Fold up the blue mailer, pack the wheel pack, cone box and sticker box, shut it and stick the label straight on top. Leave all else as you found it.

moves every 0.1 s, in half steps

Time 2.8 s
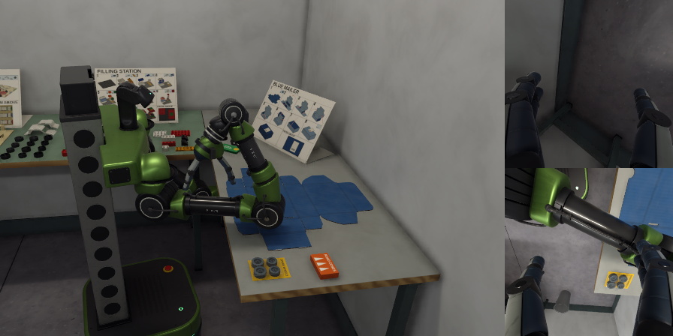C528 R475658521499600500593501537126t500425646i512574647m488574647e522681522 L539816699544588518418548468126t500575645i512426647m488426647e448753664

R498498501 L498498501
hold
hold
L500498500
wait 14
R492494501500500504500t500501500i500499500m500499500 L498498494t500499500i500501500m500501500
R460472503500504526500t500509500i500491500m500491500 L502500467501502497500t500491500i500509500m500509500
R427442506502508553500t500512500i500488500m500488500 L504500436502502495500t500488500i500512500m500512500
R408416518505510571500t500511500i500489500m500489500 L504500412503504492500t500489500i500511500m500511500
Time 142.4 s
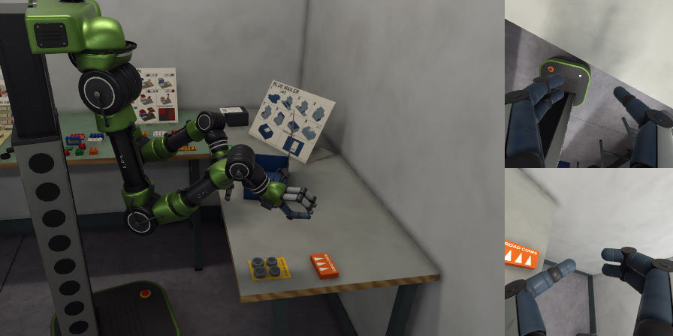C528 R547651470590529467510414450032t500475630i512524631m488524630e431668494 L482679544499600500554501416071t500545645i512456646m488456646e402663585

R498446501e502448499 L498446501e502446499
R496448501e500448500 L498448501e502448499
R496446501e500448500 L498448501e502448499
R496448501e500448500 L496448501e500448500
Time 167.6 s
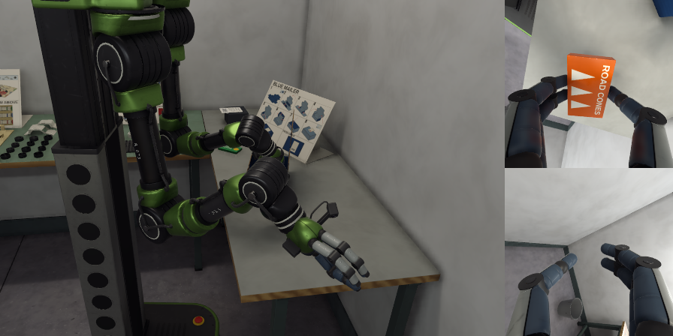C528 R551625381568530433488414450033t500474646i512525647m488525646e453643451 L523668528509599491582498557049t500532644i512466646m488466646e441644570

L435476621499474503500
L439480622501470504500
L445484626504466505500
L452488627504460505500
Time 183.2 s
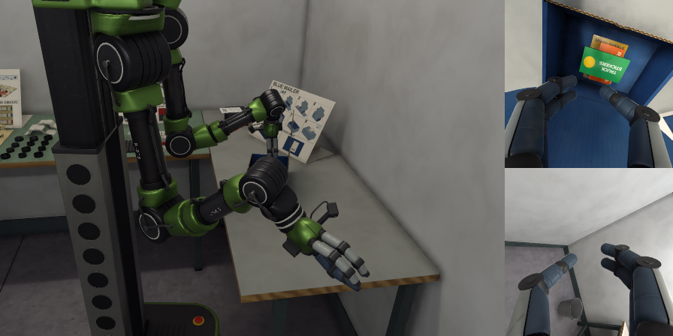C528 R551625382568530433488414450033t500474646i512525647m488525646e453643451 L527669594507599492495508600032t500525645i512475646m488475646e445644571

Lt500502501i500500501m500500501 B494513505
B490524509
B486533513
B482542517
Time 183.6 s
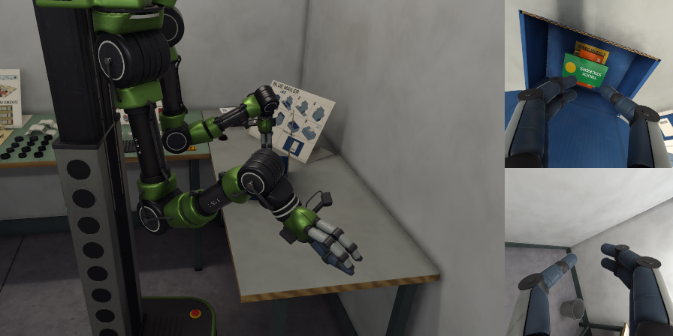C528 R550626395570530436490414449033t500474646i512525647m488525646e451643460 L520669608507599493492508599034t500526645i512475647m488475647e440644580

B478550520
B475556523
B473560524
B472563526
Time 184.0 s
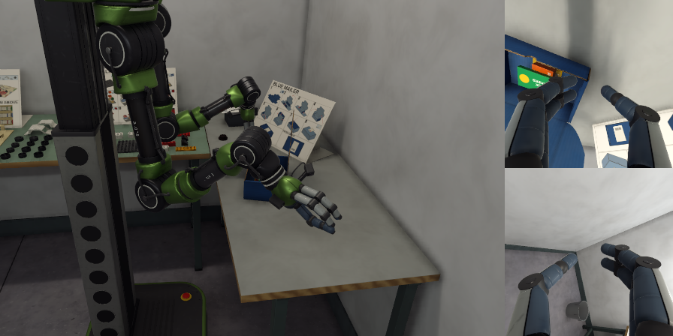C528 R547625428574530440493414449033t500474646i512525647m488525646e444643484 L503669637507599493485508599034t500526645i512475647m488475647e425644603

B471565526
B471565527
B472564526
B473561525
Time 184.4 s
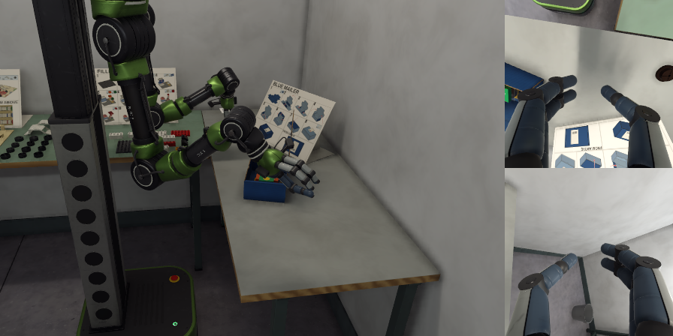C528 R541625460578529445497414449033t500474646i512525647m488525646e434643513 L484669666508599493479508597034t500526645i512475647m488475647e406644629

B475556522
B478550520
B482543517
B485534514
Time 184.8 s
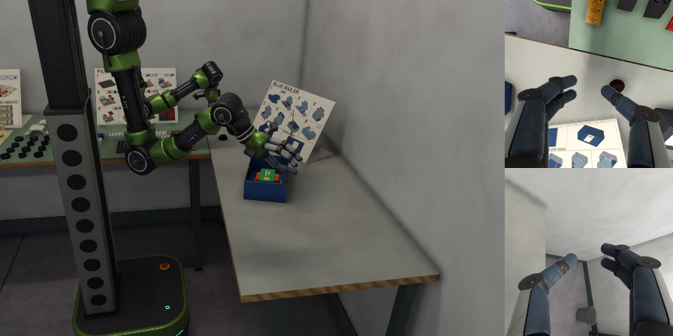C528 R534625491582529450500414449033t500474646i512525647m488525646e424643535 L463669693509599493472509596034t500526645i512475647m488475647e390644649

B489525510
B494515506
hold
hold
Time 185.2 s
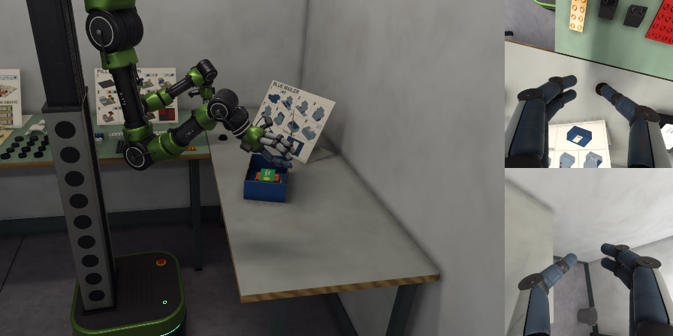C528 R532625498582529452500414449033t500474646i512525647m488525646e421643542 L458669699509599494471509595034t500526645i512475647m488475647e384644656

hold
hold
hold
hold
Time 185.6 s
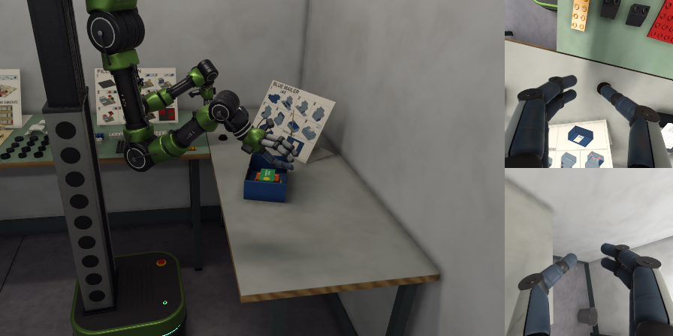C528 R532625497582530452501414449033t500474646i512525647m488525646e421643542 L459669698508599494471508595034t500526645i512475647m488475647e384644656

hold
hold
hold
R505508524484474502500 L535490475499512498500
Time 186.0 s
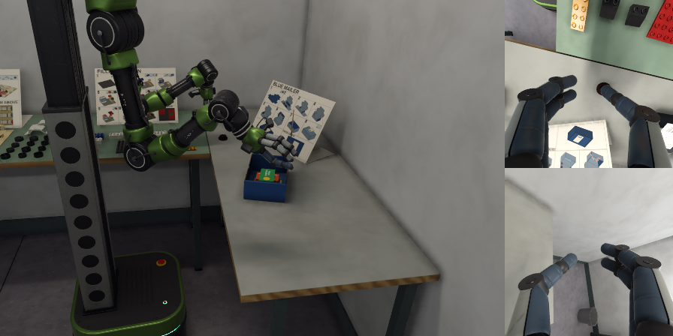C528 R532625497583529452501414449033t500474646i512525647m488525646e421643542 L459669698508599494471508595034t500526645i512475647m488475647e384644656

R510514552467448503500 L572480454497522497500
R513520570454428503500 L601472436494532496500
R513520575449424503500 L608470431494536496500
R511518569449424501500 L607468429494538496500
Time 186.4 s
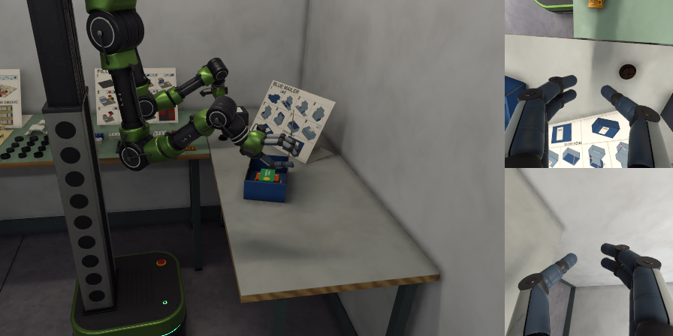C528 R535628510596522481518404477033t500474646i512525647m488525646e417644543 L475665688509599490489511599034t500526645i512475647m488475647e394643658

R507518566449424501500 L607468429494540496500
R506518562450422499500 L605466430492542497500
R506516558450422499500 L607466429490544496500
R505514556449422497500 L605466430490544496500
